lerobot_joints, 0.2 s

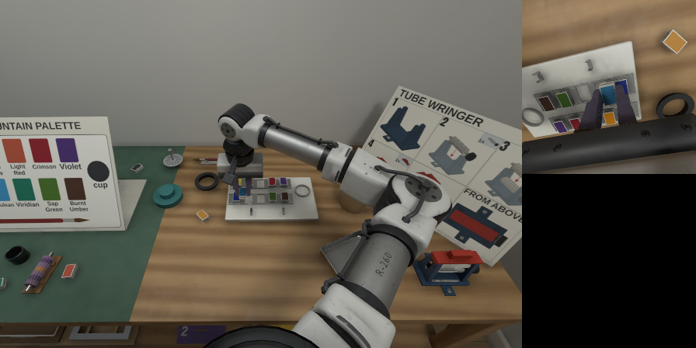R joints 47 87 -88 107 87 -93 59, 724 50 66, 0 0 -100, -1 100 0, 20. Torso joints 659. Base. Head 0 45. Camera 251 0 604, 71 0 -71, 0 -100 0
{"j1.pos": 47.3, "j2.pos": 86.9, "j3.pos": -87.7, "j4.pos": 106.8, "j5.pos": 87.5, "j6.pos": -93.2, "j7.pos": 58.7, "grip.pos": 18, "t1.pos": 659.3, "forward.pos": 0.0, "left.pos": 0.0, "turn_left.pos": 0.0, "pan.pos": 0.0, "tilt.pos": 44.9}

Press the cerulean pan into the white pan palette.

{"j1.pos": 48.2, "j2.pos": 86.3, "j3.pos": -89.1, "j4.pos": 105.2, "j5.pos": 86.1, "j6.pos": -91.8, "j7.pos": 56.3, "grip.pos": 0, "t1.pos": 658.8, "forward.pos": -0.1, "left.pos": -0.1, "turn_left.pos": 0.0, "pan.pos": 0.0, "tilt.pos": 44.9}
